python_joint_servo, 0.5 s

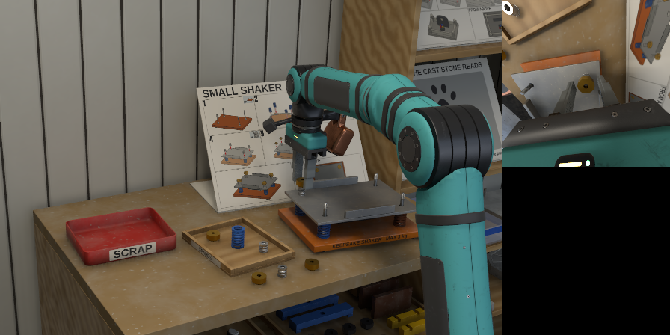R joints 27 15 85 1 80 83, 734 -338 106, 0 0 -100, 94 -34 0, 41. Camera -315 905 762, 65 -67 -36, -71 -71 3
arm.servo_j([0.479, 0.261, 1.479, 0.010, 1.390, 1.442])
arm.gripper.move(0.041)

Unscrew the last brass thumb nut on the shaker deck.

arm.servo_j([0.478, 0.264, 1.475, 0.008, 1.399, 2.664])
